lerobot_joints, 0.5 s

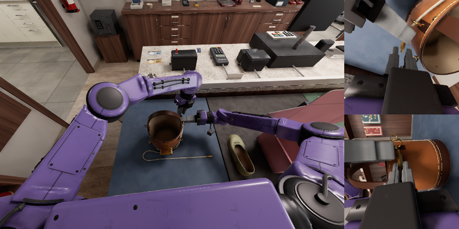R joints 69 62 74 99 18 -49 -35, 463 -108 959, 12 98 -16, 17 -18 -97, 8. L joints 103 -17 58 53 -29 -97 -66, 499 -98 985, -7 16 -99, -40 90 17, 15. Torso joints 826. Base. Head -6 56. Camera 121 -8 1530, 56 -6 -83, -10 -99 0
{"right_j1.pos": 69.0, "right_j2.pos": 61.6, "right_j3.pos": 73.9, "right_j4.pos": 99.5, "right_j5.pos": 18.5, "right_j6.pos": -49.4, "right_j7.pos": -35.4, "right_grip.pos": 9, "left_j1.pos": 102.8, "left_j2.pos": -16.8, "left_j3.pos": 58.2, "left_j4.pos": 53.4, "left_j5.pos": -28.7, "left_j6.pos": -96.7, "left_j7.pos": -65.7, "left_grip.pos": 16, "t1.pos": 826.2, "forward.pos": 0.0, "left.pos": 0.0, "turn_left.pos": 0.0, "pan.pos": -6.0, "tilt.pos": 55.9}

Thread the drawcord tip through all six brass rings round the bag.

{"right_j1.pos": 96.0, "right_j2.pos": 49.7, "right_j3.pos": 59.2, "right_j4.pos": 98.5, "right_j5.pos": -19.5, "right_j6.pos": -51.5, "right_j7.pos": -15.2, "right_grip.pos": 0, "left_j1.pos": 97.3, "left_j2.pos": -10.9, "left_j3.pos": 57.8, "left_j4.pos": 40.5, "left_j5.pos": -9.8, "left_j6.pos": -107.4, "left_j7.pos": -50.7, "left_grip.pos": 16, "t1.pos": 825.5, "forward.pos": 0.0, "left.pos": 0.0, "turn_left.pos": 0.0, "pan.pos": -6.0, "tilt.pos": 55.8}
